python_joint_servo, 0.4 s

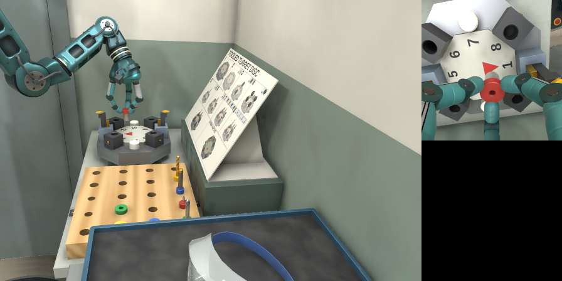R joints -47 17 105 -39 -106 -121, 391 245 1018, -2 1 -100, -88 47 2, 23, tips 0 -19 152, 18 10 152, -18 10 152. Torso joints 822. Base. Camera 636 -767 1387, 3 91 -42, 100 0 6
arm.servo_j([-0.828, 0.302, 1.830, -0.682, -1.859, -2.119])
arm.gripper.move(0.023)
arm.move_thumb(0.000, -0.019, 0.152)
arm.move_index(0.018, 0.010, 0.152)
arm.move_middle(-0.018, 0.010, 0.152)
torso.move(0.822)
base.move(0.000, 0.000, 0.000)

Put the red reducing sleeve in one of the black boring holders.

arm.servo_j([-1.033, 0.314, 1.739, -0.733, -1.875, -1.962])
arm.gripper.move(0.009)
arm.move_thumb(0.000, -0.008, 0.146)
arm.move_index(0.003, 0.001, 0.144)
arm.move_middle(-0.003, 0.002, 0.144)
